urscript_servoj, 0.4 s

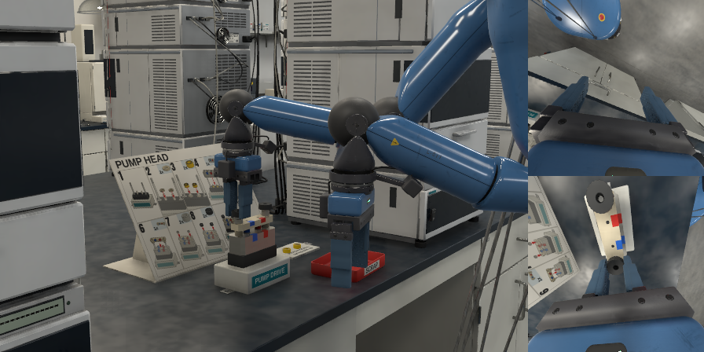R joints -18 32 69 0 -101 -55, 597 -49 171, 0 0 -100, -95 30 0, 28. L joints 21 -23 138 0 -115 -21, 264 288 182, 0 0 -100, 0 100 0, 94. Torso joints 791. Base. Camera 16 1274 506, 36 -92 -18, -93 -37 0
servoj([-0.3106, 0.5612, 1.2103, -0.0010, -1.7685, -0.9538]) # right
rq_move(179) # right
servoj([0.3729, -0.4002, 2.4019, 0.0016, -1.9988, -0.3715]) # left
rq_move(0) # left
set_torso([0.791])
set_base([0.000, 0.000, 0.0000])

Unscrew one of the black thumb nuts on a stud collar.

servoj([-0.3101, 0.5551, 1.2178, 0.0024, -1.7699, -1.8571]) # right
rq_move(255) # right
servoj([0.3713, -0.3993, 2.4016, 0.0013, -1.9996, -0.3701]) # left
